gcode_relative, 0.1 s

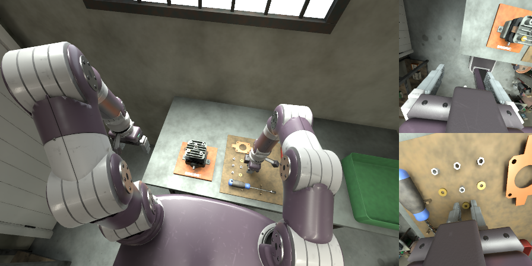R 428 -160 826, 1 0 -100, 100 0 1, 26. L 298 332 1089, 0 0 -100, 0 -100 0, 94. Base. Camera 12 15 1721, 54 11 -84, 21 -98 0

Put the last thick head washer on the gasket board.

T1 G91 G1 X-0.4 Y3.3 Z15.6 A-0.1 B0.3 C0.0 S25.6
